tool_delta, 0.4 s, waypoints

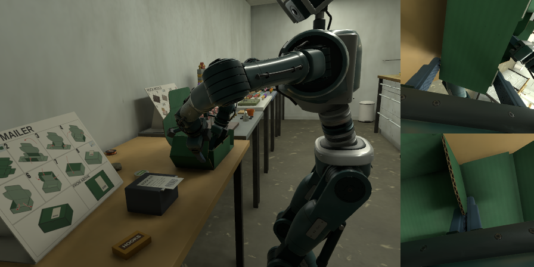R 32 375 1255, -37 92 14, 35 0 94, 3. L 0 296 984, 24 72 65, 25 -70 67, 90. Base. Camera 393, -1 24 97, 100 6 0

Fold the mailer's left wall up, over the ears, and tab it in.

R496501513500500500497 L502536516494500500504 B500500500
